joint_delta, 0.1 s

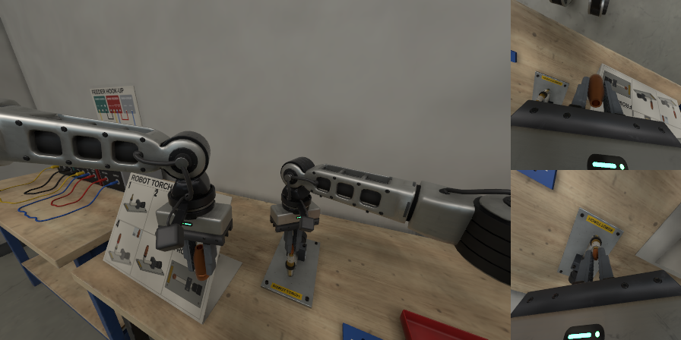R joints 94 6 -92 66 -86 90 -148, 509 4 136, 0 0 -100, -47 89 0, 11. L joints 132 46 -118 122 -63 80 -113, 349 169 208, 0 0 -100, 0 100 0, 25. Torso joints 426. Base. Camera 131 20 481, 92 20 -34, 21 -98 0

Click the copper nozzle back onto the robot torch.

R500500500500500500505490 L500500500500500500500475 B500500500
